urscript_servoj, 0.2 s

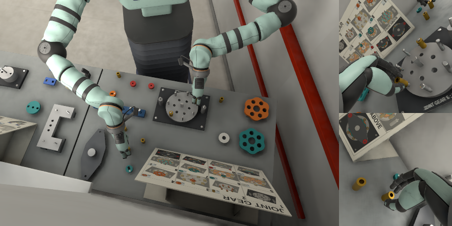R joints 67 47 -67 80 64 -66 75, 626 -194 32, 0 0 -100, 100 0 0, 24, tips 12 21 104, 20 58 105, 5 58 106. L joints 77 53 -86 120 57 -82 112, 473 104 59, 6 1 -100, -98 17 -6, 8, tips 13 -29 104, 20 -50 105, 5 -49 106. Torso joints 269. Base. Camera 851 -31 924, -36 2 -93, 14 99 -3
servoj([1.1639, 0.8199, -1.1659, 1.3949, 1.1105, -1.1604, 1.3134]) # right
rq_move(180) # right
set_thumb([0.012, 0.021, 0.104]) # right
set_index([0.020, 0.058, 0.105]) # right
set_middle([0.005, 0.058, 0.106]) # right
servoj([1.3434, 0.9317, -1.4975, 2.0967, 0.9869, -1.4373, 1.9461]) # left
rq_move(228) # left
set_thumb([0.013, -0.029, 0.104]) # left
set_index([0.020, -0.050, 0.105]) # left
set_middle([0.005, -0.049, 0.106]) # left
set_torso([0.269])
set_base([0.000, 0.000, 0.0000])

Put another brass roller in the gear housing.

servoj([1.1545, 0.8116, -1.1679, 1.3848, 1.0951, -1.1476, 1.3119]) # right
rq_move(212) # right
set_thumb([0.012, 0.027, 0.104]) # right
set_index([0.020, 0.053, 0.105]) # right
set_middle([0.005, 0.052, 0.106]) # right
servoj([1.3228, 0.9201, -1.5029, 2.0828, 0.9570, -1.4297, 1.9481]) # left
rq_move(255) # left
set_thumb([0.013, -0.033, 0.103]) # left
set_index([0.020, -0.047, 0.104]) # left
set_middle([0.005, -0.047, 0.105]) # left
set_base([0.000, 0.000, -0.0001])
